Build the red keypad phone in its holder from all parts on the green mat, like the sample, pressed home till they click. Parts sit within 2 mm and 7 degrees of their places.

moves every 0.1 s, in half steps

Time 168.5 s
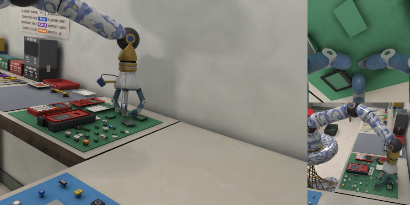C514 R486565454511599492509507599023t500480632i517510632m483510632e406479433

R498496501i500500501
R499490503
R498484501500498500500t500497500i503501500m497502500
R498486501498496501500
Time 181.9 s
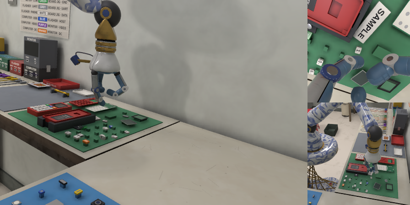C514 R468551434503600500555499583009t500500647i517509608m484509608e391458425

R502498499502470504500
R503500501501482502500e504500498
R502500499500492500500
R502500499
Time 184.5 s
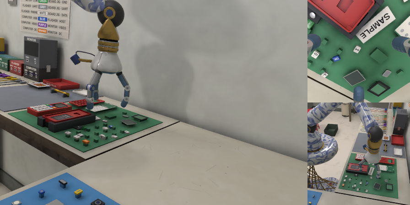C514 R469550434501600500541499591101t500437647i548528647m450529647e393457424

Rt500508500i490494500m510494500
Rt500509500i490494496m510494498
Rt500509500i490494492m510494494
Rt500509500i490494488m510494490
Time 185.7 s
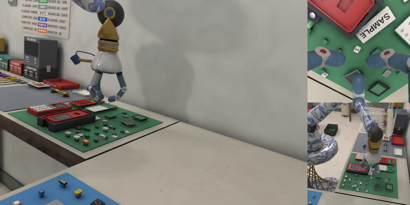C514 R469550434501600500541499591027t500473633i516509633m483510633e393457424

Rt500505500
Rt500507500
hold
Rt500505500
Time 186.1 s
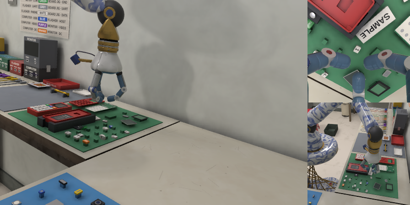C514 R469550434501600500541499591019t500480633i514508633m485509632e393457424

Rt500501499i498499498m503498499
Rt500501500i500501500m501500500
R502500499t500501500
R502502499i501501501
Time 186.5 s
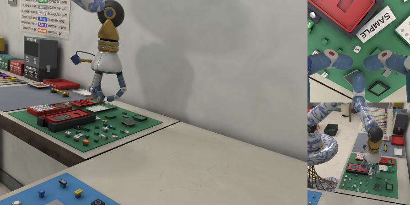C514 R469550434501600500541499591017t500483633i514508633m486508632e393457424

hold
R500502500
R502504499
R502504499
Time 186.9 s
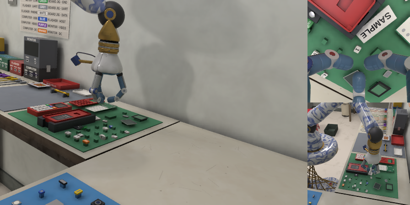C514 R469551434501600500541499591017t500483633i514509633m486508632e394458424

R502504499
hold
R500504500
R500504500
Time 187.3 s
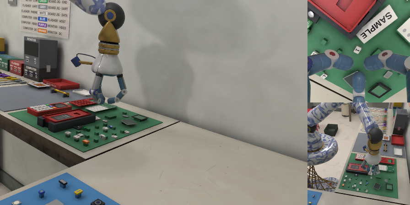C514 R469552434501600500541499591017t500483633i514509633m486508632e394458424

R502504499
hold
R502502499
R502504499
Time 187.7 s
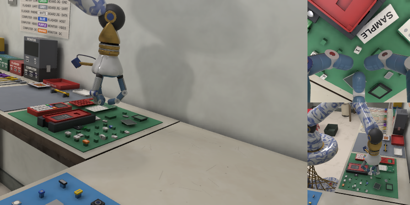C514 R470553434501600500541499591017t500483633i514509633m486508632e395458425

R503504501
R503504501
hold
R499502498
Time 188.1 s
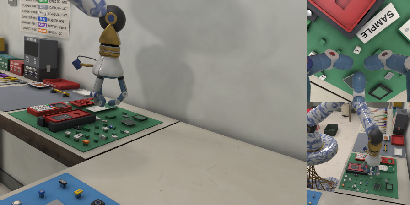C514 R470554434501600500541499591017t500483633i514509633m486508632e395459425

R499504498
R502504499
R502504499
R502504499
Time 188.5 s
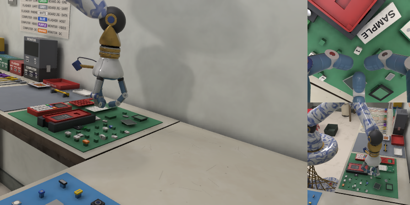C514 R470554434501600500541499591017t500483633i514509633m486508632e396459425

hold
R500502500
R500504500
R502504499
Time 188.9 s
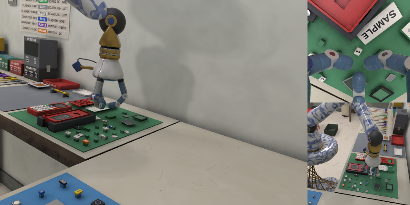C514 R470555434501600500541499591017t500483633i514509633m486508632e396459425

R502504499
R500504500
R500504500
R502502499
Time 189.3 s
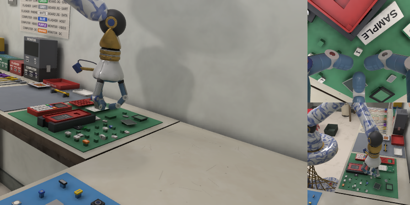C514 R471556434501600500541499591017t500483633i514509633m486508632e396460425

R502502499
R502504499
R503504501
R503504501
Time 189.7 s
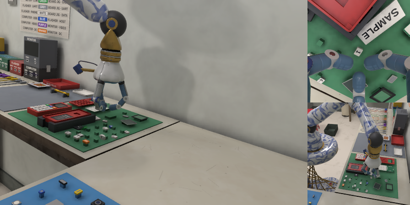C514 R471557434501600500541499591017t500483633i514509633m486508632e397460425

hold
R500502500
R500504500
R502504499
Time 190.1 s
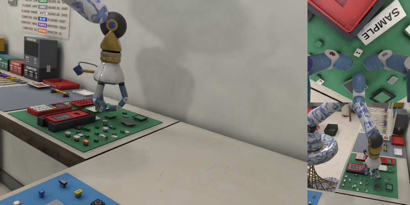C514 R471558434501600500541499591017t500483633i514509633m486508632e397461426

R502504499
hold
R500502500
R502502499
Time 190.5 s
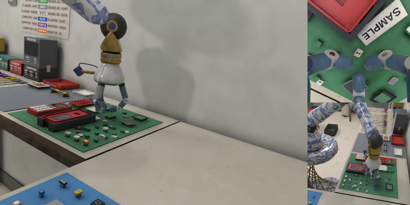C514 R471558434501600500541499591017t500483633i514509633m486508632e398461426

hold
hold
hold
R501496502500498500500t500497500i503501500m497501500
R502492504500496500500
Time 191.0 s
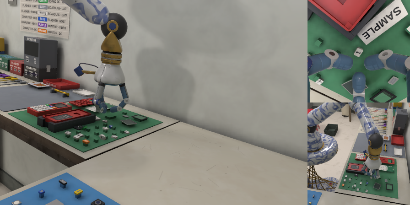C514 R472558434501600500540499592019t500482633i515509633m485509632e398461426

R506492508500490500500
R511492515500480500500e508508503
R518494523500466500500e514512503
R521496528500452500500e519510498
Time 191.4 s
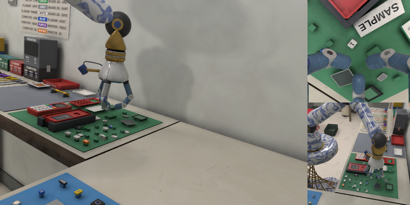C514 R475557438501600500522500598023t500480633i517510633m483509632e399462426

R523500529500440500500e524510496
R524500531500434500500e526512495
R524502531499432498500
R524502531499432498500
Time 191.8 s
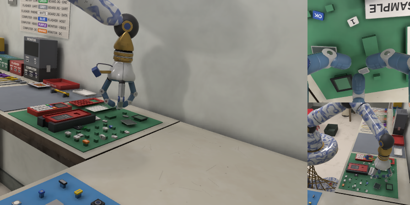C514 R480557445501600499473501596023t500480633i517510633m483509632e405465425

R523504529500440500500
R520504526500450500500
R516504522500462500500
R512506517500474500500
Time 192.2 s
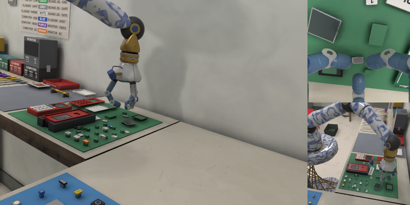C514 R484558450501600498442502582023t500480633i517510633m483509632e410469424

R509506511502486499500
R505504507
hold
hold
hold
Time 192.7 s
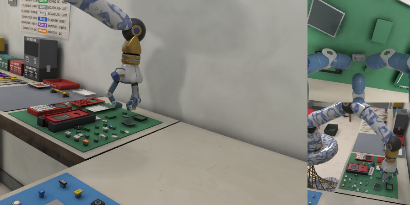C514 R485559451501600499439501579023t500480633i517510633m483509632e412470424

R502512499
R502526499
R502532499500502500500
R500526500e499516509
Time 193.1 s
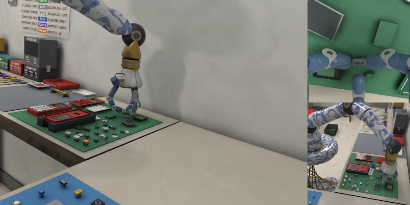C514 R485563451501600499439501580023t500480633i517510633m483509632e413472425

R499518498
R500512500
hold
hold
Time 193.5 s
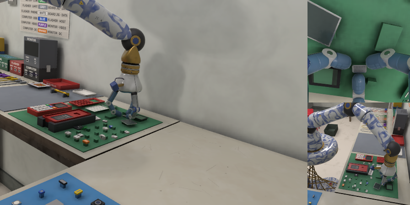C514 R485566451501600499440501580023t500480633i517510633m483509632e413474426

R500500500t500504500i497499500m502499500
Rt500506500i495497500m504498500
hold
Rt500505500i495497500m504498500
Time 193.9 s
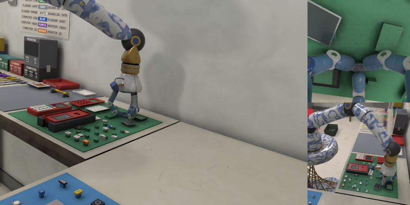C514 R485566451502600499440501580014t500486633i513507633m486508633e413474426

Rt500504500m504498500
Rt500501498i497498497m502499498
Rt500503497i494497495m505497496
Rt500503496i494496494m506496495
Rm506497496
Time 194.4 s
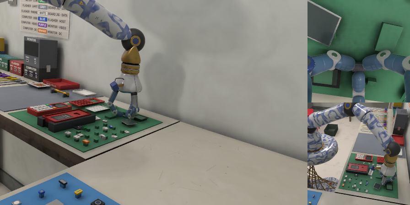C514 R485566451501600499440501580014t500486633i513507633m486508633e413474426

Ri494497496
hold
hold
R494494496
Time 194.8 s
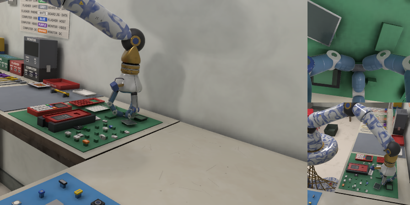C514 R485566451502600499440501580014t500485632i513507633m486508633e413474426

R488488492
R476480484502502499500
R463478475504506498500
R447474462506510499500
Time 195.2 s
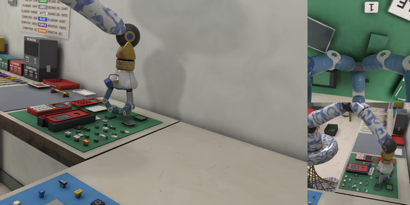C514 R480563448502600501441500581014t500485632i513507633m486508633e408467424

R435474454509512501500
R428472448512514502500e446426465
R424474445512516502500
R425480447510514502500
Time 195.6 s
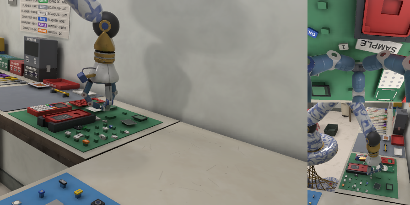C514 R465557437503599510450493586014t500486632i513507633m486508633e397451416

R431488451505512502500
R443498459503510503500
R456506469
R472508481499504503500
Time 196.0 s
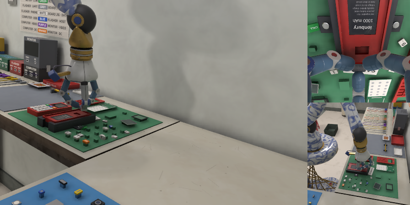C514 R453557428503599514456489589014t500486632i513507633m486508633e391442407

R485510491
R494506496
hold
R500500500
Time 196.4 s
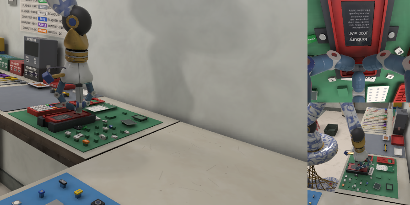C514 R451558427502599513457489590014t500486632i513507633m486508633e390441407

hold
hold
R500506500
R498512501t500503499m506497495
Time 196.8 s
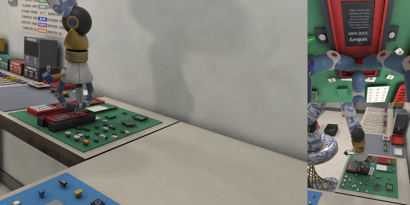C514 R451559427502599513457489590014t500486632i513507633m486508633e391442407

R500512500502500499500
R500510500
R501506497
R500502496499500498500
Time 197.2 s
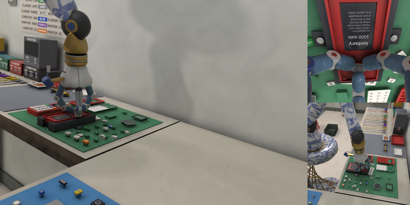C514 R451561427503599513457489590014t500485633i513507633m486507632e392442408

R499502498493500494500
R498502501488500492500e475508524
R498502501484500498500
R500502500483502507500
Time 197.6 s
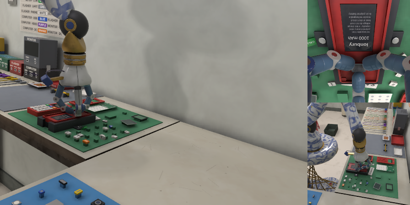C514 R451561427506600506457497590014t500485633i513507633m486508632e388444412

R500502500488502507500
R500502500t500502498i496497497m505498497
R500500500t500501499i498499499m502499499
Rt500499500i501500500m499500500
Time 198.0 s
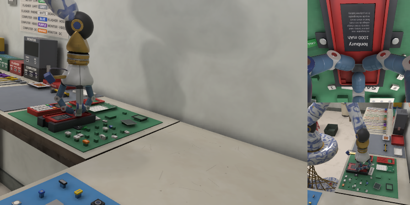C514 R451561427503600501458501591014t500485633i512507633m486508632e388446415

Rt500498500i501501500m499501500
Rt500497500i502501500m498501500
Ri503502500m498501500
Rm499500500
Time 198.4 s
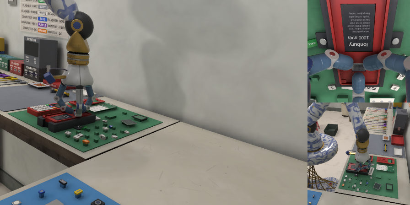C514 R451561427503600501458501591018t500483633i514508632m484509632e388446415

Rm501500500
Ri502501501m501500500
hold
R500498500
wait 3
R500490500
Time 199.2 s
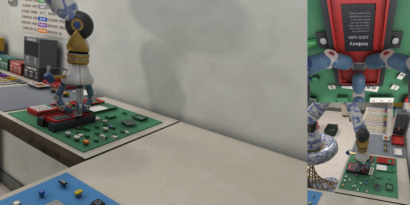C514 R451561427503600501458501591020t500482633i516509633m485509632e388446415

R499482503t500497500i502501500m498501500
R503482512t500491500i507504500m493504501
R508486523t500486500i511507500m488507501
R515490539t500485504i514508505m485509506
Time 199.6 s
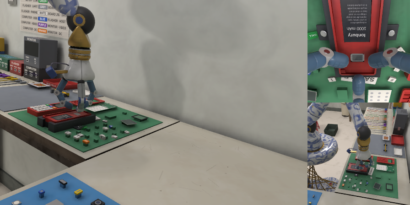C514 R451558429503600501458501591033t500474633i521512633m480512633e387446414

R521492554t500489505e505526528
R528492571e509536537
R531494582499498503500e517542539
R533496588e524548540
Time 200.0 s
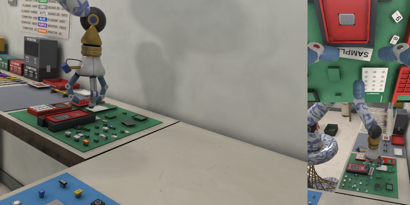C514 R457556444502600500457501590057t500463638i531518638m469518638e389453422

R535498587e525550537
R533500582
R529500577
R526502565
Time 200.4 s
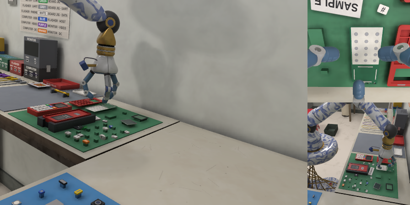C514 R464555462501600499457502590057t500463638i532518638m469518638e395464429

R520504552502500499500
R515506535
R509506520
R504502509
